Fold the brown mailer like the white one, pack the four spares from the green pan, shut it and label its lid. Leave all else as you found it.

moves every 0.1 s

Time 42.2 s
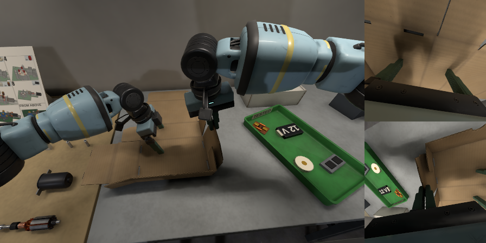C546 R521590330527596502404527490012e581533307 L479624345535594502491501600109e407567289 E495546

R493499500
hold
R500499502500499500500
R498488502499498500500e497486498
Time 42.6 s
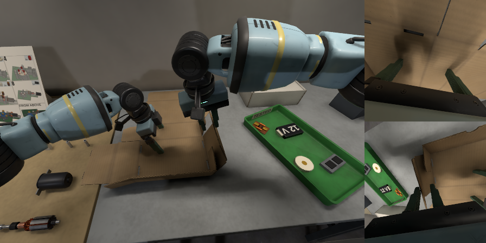C546 R520589329529596503405529490026e578532307 L479624345535594502491501600109e407567289 E495546

R495477503498494502516e497477496 L501513499
R490480507495481506500e500486497 L501500499
R487490510492467510527e503502500 L501482499
R486499511491461511500e505509501 L500456498501499501496
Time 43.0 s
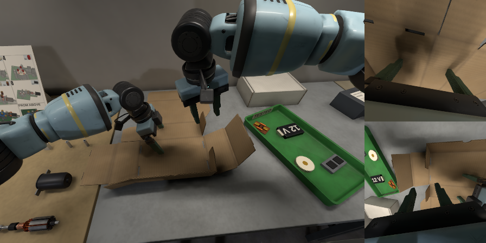C546 R516582331520598503409520463055e578527305 L480621344534594502491501600110e407565289 E495546

R486505511493459512516e505514502 L497441492501499502480
R486509511495459512500e506516502 L492454470500500505500
R486508512497459512516e504515502 L488469451499500508479
R485509511499459512500e505516501 L484483439498499511500
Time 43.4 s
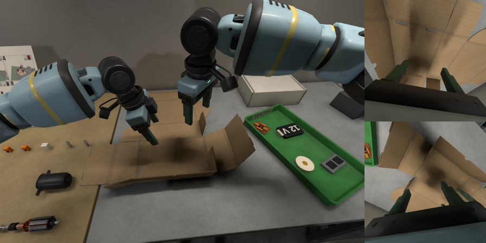C546 R510584336501600500446501416085e580533306 L477601333528596503490500600076e399555287 E495546

R485509511501459513515e505517501 L483487436498499512483
R487517510503460513500e506522501 L481492435497500511500
R488527510504463512500e505525501 L479495436496500510494
R492542507503476508500e503528500 L474498438494500508500
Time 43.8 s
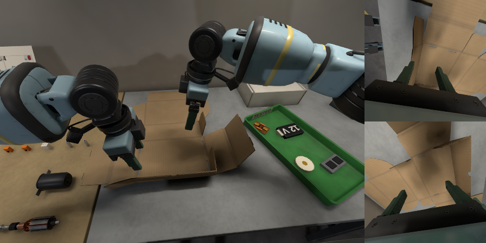C546 R504591341482598498501498400100e582542307 L469597306512599501489500599054e390549282 E495546

R496556503502489503500e501531500 L469504439491501507496
R499561501501497501500e500531499 L467511442490501506500
R500559500e498530498 L469519448492501505500
R500547501e497523498 L479536472498500504500
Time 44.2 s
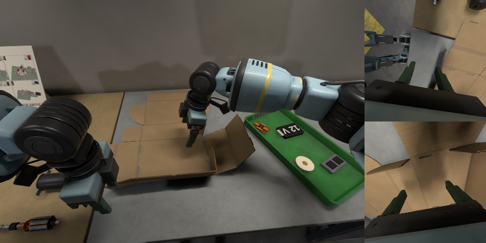C546 R503615342479598498511500401100e582555306 L456601282503599490490510599050e379550273 E495546

R500537500 L490551497503500502500
R501526500 L496548513506500501500
R501517500 L498533520507500501500e502512499
R500513500 L499520516505500501500
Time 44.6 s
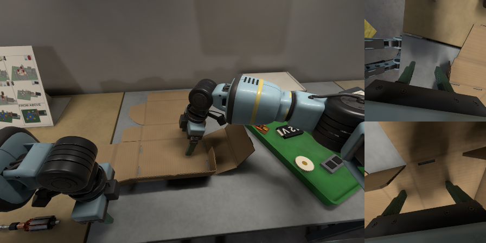C546 R503625342479598497511500401100e581560306 L453619285501600498489502599050e378559271 E495546

L499511510
L499505506501500500500
hold
hold
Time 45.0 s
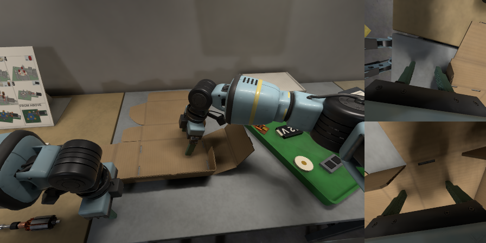C546 R503625342479598497511499401100e581560306 L452622288500600500489500599050e378560271 E495546

hold
hold
hold
L500500503
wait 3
L497501512
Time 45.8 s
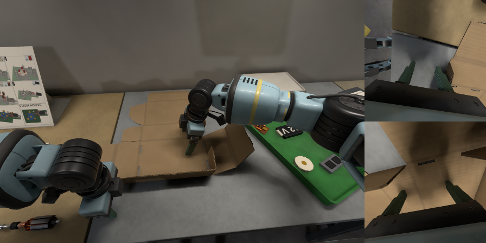C546 R503625342479598497511499401100e581560306 L453622288500600500489500599050e378560271 E495546

L495501523500501500512
L496501525
L499501522500500500521
L503500521
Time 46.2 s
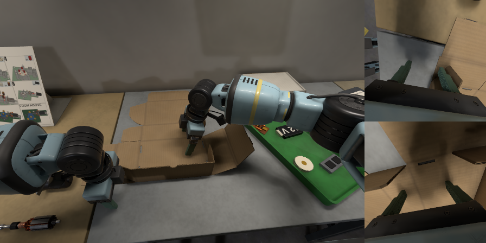C546 R503625342479598497511499401100e581560306 L451622296500600500490500600068e379560272 E495546

L509500521
L516500521
L521501520
L524501516
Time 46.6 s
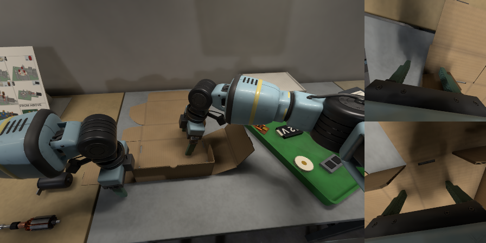C546 R503625342479598497511499401100e581560307 L456622304500600500490500599073e386560278 E495546

L525501511500500500483e522500517
L524500508
L523500507500500500468
L521501504
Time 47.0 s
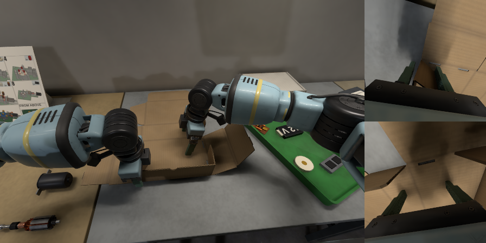C546 R503625342479598497511499401100e581560306 L468622308500600500489500599043e395560285 E495546

L518501501500500500480
L515500499
L512500498500500499490
L509501498500500499490
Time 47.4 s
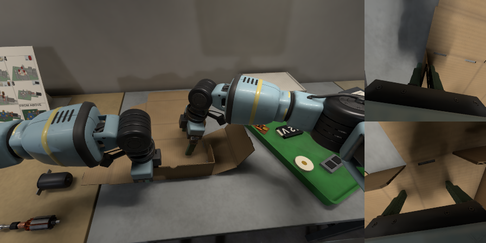C546 R503625342479598497511500401100e581560306 L474622308500600500489500599018e400561288 E495546

L507501499500500500491
hold
L503501501500500499496
hold
L502500502500501500509
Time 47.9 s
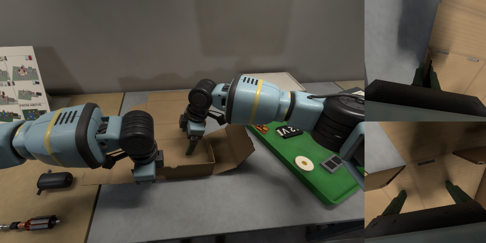C546 R503625342480598497511499401100e581560306 L475622307500600500489500599011e402562288 E495546

L502495504
L502486506500500500527
L498468509499498500500
L495454513499494500519e498473503
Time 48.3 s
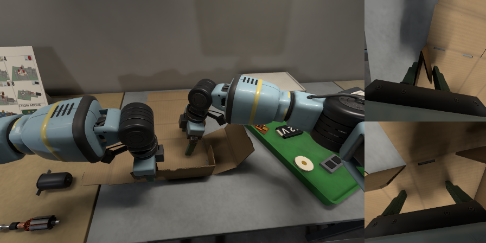C546 R502625342479598497511499401100e581560306 L476615309500600500488500599039e402558289 E495546

L489459523500479500500e496475501
L484474532500464500513e495484499
L480485537500456499500e494491498
L479490537500454499512
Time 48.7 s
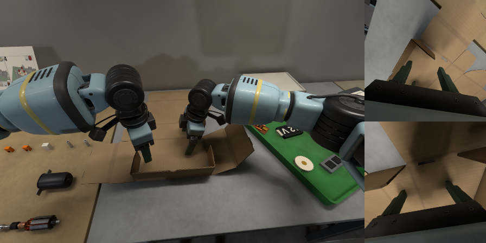C546 R502625342479598497511500401099e581560307 L471602318500600500454500589065e400550289 E495546

L479492537500454500500
L479496538500455500512
L477511540500458498500
L474527542500462497509e501512500
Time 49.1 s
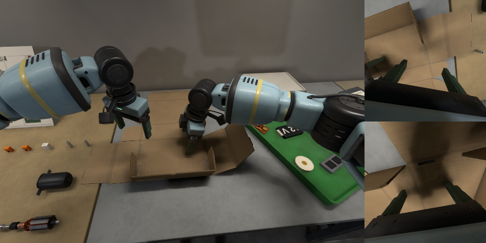C546 R502625342479598497511500401099e581560306 L460601336501600500406501533089e400551289 E495546

L473539542500467496500e503516500
L476543538500473496500
L485541526500482498500
L494536514500491499500
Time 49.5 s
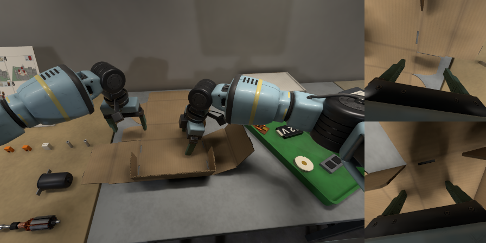C546 R503625342479598497511500401099e581560306 L451617351506600500400506492098e402559289 E495546

L500527506
L501519503501500500503
L501510502
L501504501500500500500
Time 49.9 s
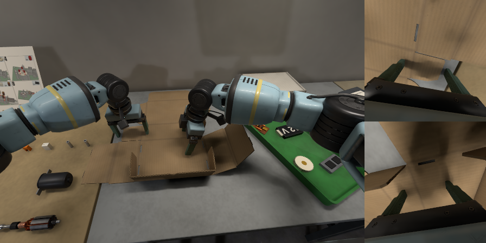C546 R502625342479598497511500401099e581560307 L451625352506600501401506490101e404563289 E495546

hold
hold
hold
hold
L508503503500501499500
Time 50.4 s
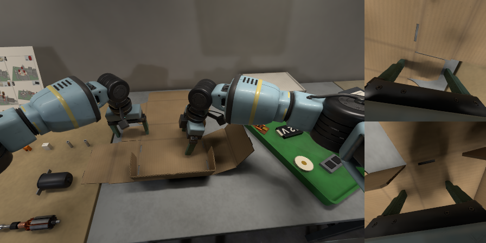C546 R502625342479598497511500401099e581560307 L451625352505600501401505489101e404563289 E495546

L514503505
L514503505
L508502503500501498500
L507497502500502498497
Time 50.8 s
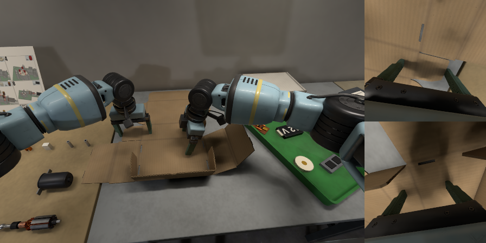C546 R503625342480598497510500401099e581560307 L453625353504600500401504489103e408563291 E495546

L507492502
L508486502
L509484502e499490502
L512483502
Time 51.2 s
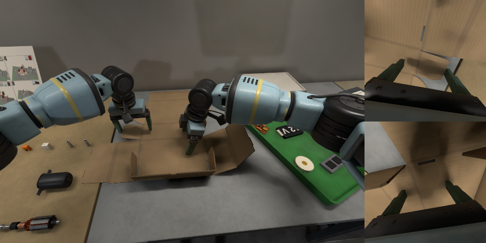C546 R503625342480598497510500401099e581560306 L454620353504600500401504490103e408560291 E495546

L514483502
L518483502
L520486502
L523490503501501497500
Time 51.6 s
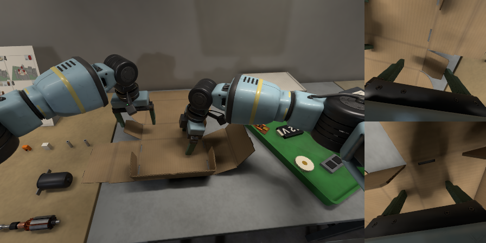C546 R503625342480598497510500401099e581560307 L459611354503600500401503490103e410556293 E495546

L525493503501501496500
R500512499 L527497503500501494500
L528502503500501493482
L526507503501501493500
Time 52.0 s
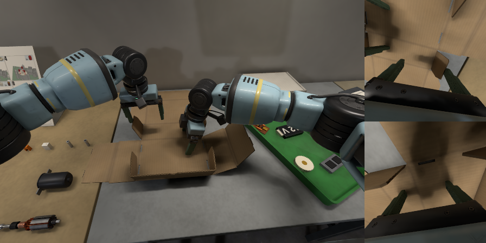C546 R503625343479598498510500401099e581560307 L467607355506600501401506490102e416554295 E495546

L522512503501501492460
L516519502500501492471
L508523502500501492461
L502525502500501493500
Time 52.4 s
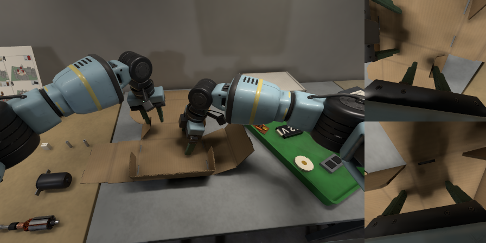C546 R502625342479598497510500401099e581560306 L473611355514599501401514490034e418556295 E495546

L501524502501500494471e493512496
L503520501501500495500
L501520500500501496500
L501521501
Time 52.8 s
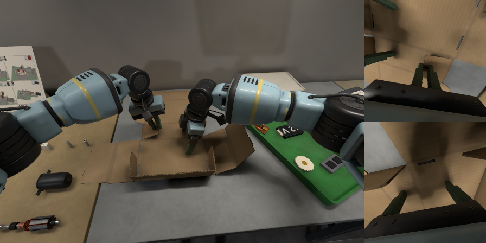C546 R502625342479598497510500401099e581560306 L475619355521598502403521491013e416562294 E495546

L499517501500500500500
L493495501
L488469500500500500510
L477456499
